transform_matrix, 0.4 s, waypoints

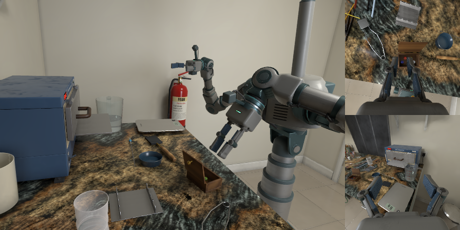R 447 -316 286, 88 48 -7, 48 -88 4, 96. L 489 283 122, 56 6 -83, 26 -96 10, 22. Base. Camera 761 778 376, -25 -92 -29, -97 24 6
right matrix: 0.045 0.481 0.875 0.447 0.071 -0.876 0.478 -0.316 0.996 0.040 -0.074 0.286; gripper: 0.096
left matrix: 0.789 0.257 0.558 0.489 0.268 -0.961 0.063 0.283 0.553 0.100 -0.827 0.122; gripper: 0.022
base: 0.000 0.000 0.000

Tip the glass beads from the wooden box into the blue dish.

right matrix: 0.041 0.481 0.876 0.447 0.072 -0.876 0.478 -0.315 0.997 0.043 -0.070 0.286
left matrix: 0.733 0.301 0.610 0.478 0.231 -0.954 0.193 0.281 0.640 -0.001 -0.769 0.098
